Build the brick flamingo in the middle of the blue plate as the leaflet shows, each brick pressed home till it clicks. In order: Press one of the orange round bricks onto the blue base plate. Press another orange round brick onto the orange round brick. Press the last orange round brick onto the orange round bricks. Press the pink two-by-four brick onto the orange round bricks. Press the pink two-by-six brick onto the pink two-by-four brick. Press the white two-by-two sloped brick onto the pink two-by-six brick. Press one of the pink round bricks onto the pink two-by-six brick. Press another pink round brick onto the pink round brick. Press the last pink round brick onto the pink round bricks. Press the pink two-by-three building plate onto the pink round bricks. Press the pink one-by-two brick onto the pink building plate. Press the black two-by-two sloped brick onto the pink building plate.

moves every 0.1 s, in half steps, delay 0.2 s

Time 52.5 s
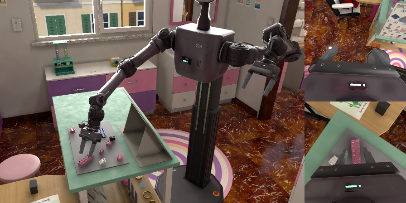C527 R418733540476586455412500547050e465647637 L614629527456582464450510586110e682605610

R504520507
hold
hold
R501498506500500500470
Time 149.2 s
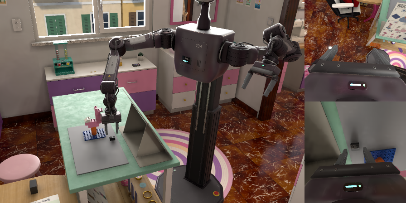C527 R445732593500600500404500472050e448620657 L614629526456582464449510586110e682605610

hold
hold
hold
hold
hold
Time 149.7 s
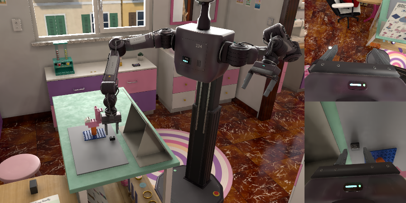C527 R445732593500600500404500472050e448620657 L614629526456582464449510586110e682605610

R499520503500498500500
R499540503500496500500
R501546502
R501538502
R500522504
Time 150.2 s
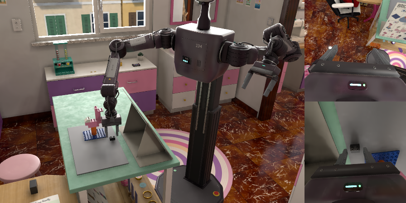C527 R445738592500600500404500470050e449623654 L614629526456582464449510586110e682605610

hold
R500502504
R499502503500500500470
R499502503
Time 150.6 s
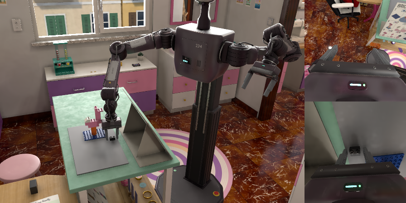C527 R445741593500600500404500470050e450625653 L614629526456582464449510586110e682605610

hold
hold
hold
hold
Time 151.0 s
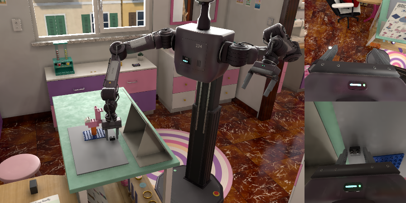C527 R445741593500600500405500470034e450625653 L614629526456582464449510586110e682605610

hold
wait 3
R502472495
R504444486
R503436485500506500500
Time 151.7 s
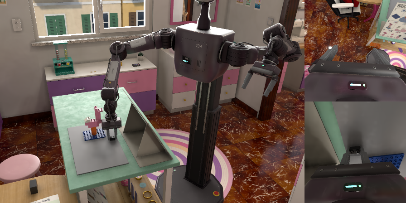C527 R445741593500600500404500470031e450625653 L614629526456582464449510586110e682605610

R504444486500514500500
R502450490500526500500
R502456495500534500500
R501458497500538500500
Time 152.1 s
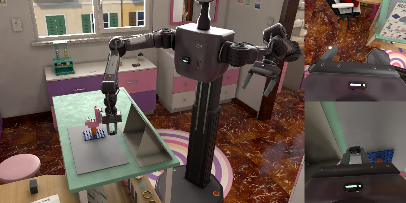C527 R446726588499600499402499478031e448618656 L614629526456582464449510586110e682605610

R500456500501538497500
R499456503501538497500
R499456503500536500500
R496456505500536500500
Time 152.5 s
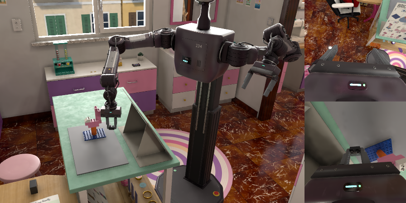C527 R446716587500600500400500507031e448615658 L614629526456582464449510586110e682605610

R493456508500538500500
R491458514500538500500e500480482
R487462518500538500500e500474487
R482464521500538500500e499466485
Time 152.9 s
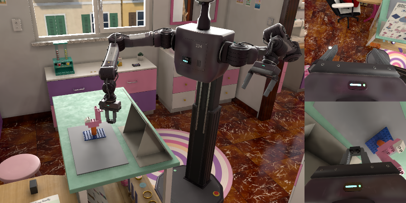C527 R445706588500600500406500535031e447612662 L614629526456582464449510586110e682605610

R479468525499536498500e500460487 Le505488479
R475472529499536498500e502460490
R474476532502538499500e501468493
R472478533502538499500e502472490
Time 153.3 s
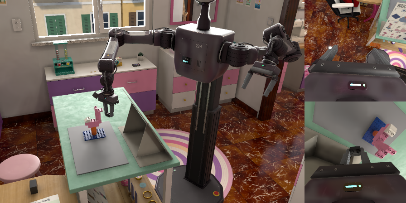C527 R441698592500600499420501561031e447604667 L614629526456582464449510586110e682606610

R471480534500538500500e502474495
R470484537500538500500
R470486537500536500500
R469486535500536500500
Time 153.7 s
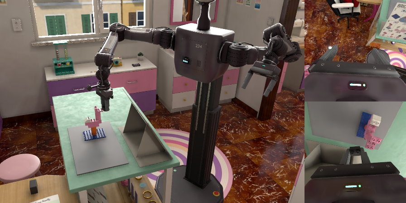C527 R435693599500600500442501581031e447600672 L614629526456582464449510586110e682606610

R469490535500534500500
R477498528500522500500
R485506522
R491508514
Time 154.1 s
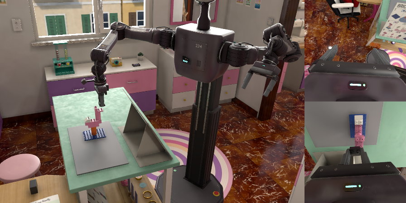C527 R429690606500600499465501594031e448601678 L614629526456582464449510586110e682606610

R497506506
R499504503
hold
hold
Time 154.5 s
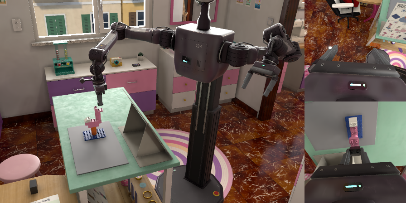C527 R427691608500600500466501594031e448601679 L614629526456582464449510586110e682606610

hold
R498504501
R498508501
R498518501
R499524503
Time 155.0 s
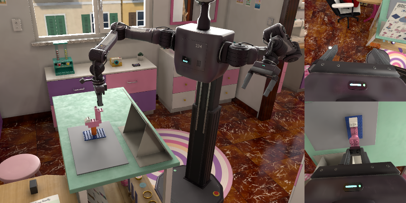C527 R427691607500600500466500594031e448601678 L614629526456582464449510586110e682606610

R499526503
R497522504
R497516504
hold
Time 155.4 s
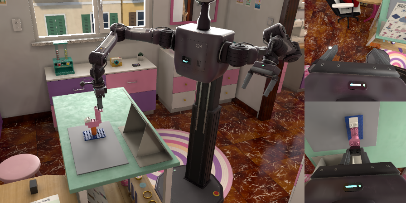C527 R427696607500600500466500594031e447603677 L614629526456582464449510586110e682606610

R499504503
hold
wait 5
R498504505502498499500
R498506505
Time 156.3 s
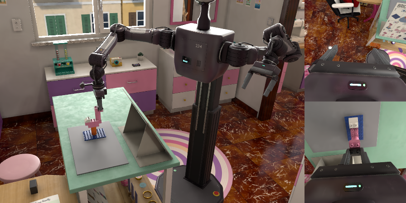C527 R427697607500600500466500594031e447603676 L614629526456582464449510586110e682606610

R499508503
R499508503
R497508504
R497508504
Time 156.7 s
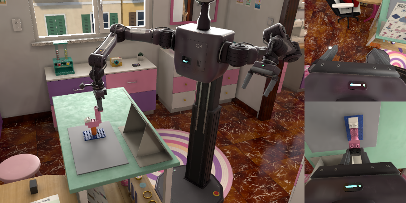C527 R427698607501600501465500594031e447603676 L614629526456582464449510586110e682606610

R497510504
R495514503
R495514503
R493516504
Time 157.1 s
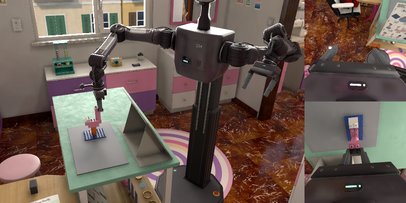C527 R427699607501600500465500594031e447604675 L615629526456582464449510586110e682606610

R493514504499500503500
R496512505
hold
hold
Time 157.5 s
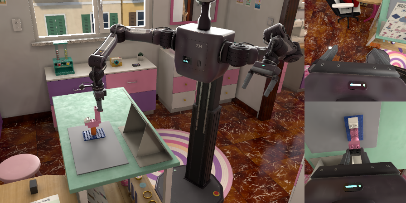C527 R426699607500600500465500594031e447604675 L615629526456582464449510586110e682606609

R497510504
R497506504500500500513
R500504504
R500502504
hold
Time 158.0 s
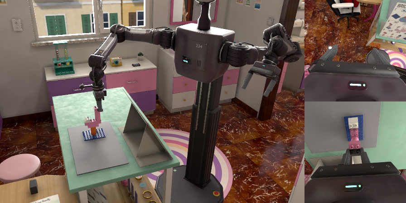C527 R426699607500600500465500594031e447604675 L614629526456582464449510586110e682606609

hold
hold
hold
hold
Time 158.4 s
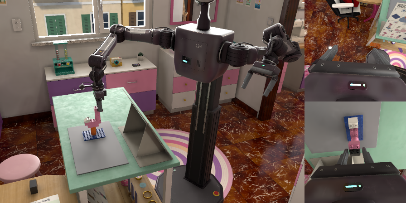C527 R426699607500600500465500594044e447604675 L614629526456582464449510586110e682606610

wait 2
R502480504
R508458507
R524446519
R540446528e505466513
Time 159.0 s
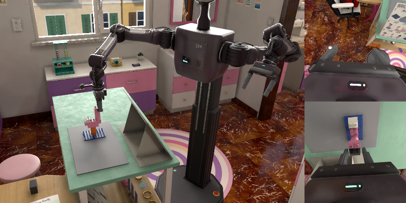C527 R427696607500600500465500594044e448602677 L614629526456582464449510586110e682606610

R549452533e506464511
R549460533e506468511
R540472528e504472503
R529482521
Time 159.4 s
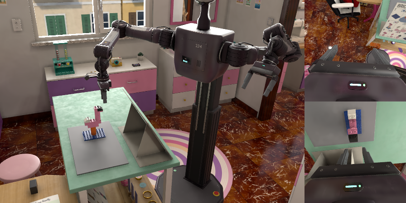C527 R434685611499600500465500594044e449598685 L614629526456582464449510586110e682606610

R514492513
R503500505
hold
hold
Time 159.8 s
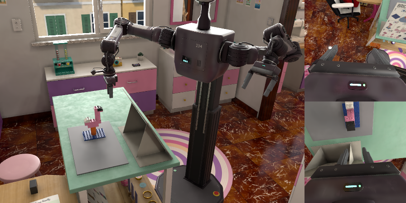C527 R441681615500600500465500594044e451597690 L614629526456582464449510586110e682605610

hold
hold
hold
hold
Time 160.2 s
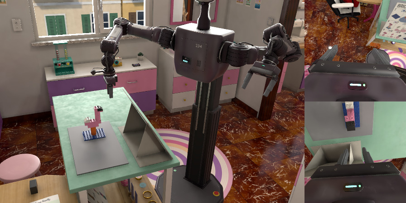C527 R442681615500600500465500594044e451597690 L614629526456582464449510586110e682605610

hold
hold
hold
hold
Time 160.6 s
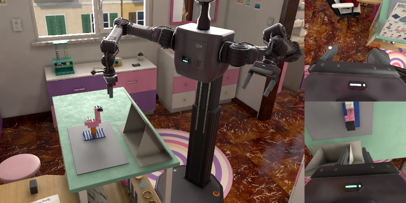C527 R442681615500600500465500594044e451597690 L614629526456582464449510586110e682605610

hold
hold
hold
hold
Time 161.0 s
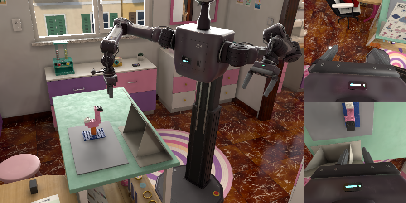C527 R442681615500600500465500594044e451597690 L614629526456582464449510586110e682605610

done
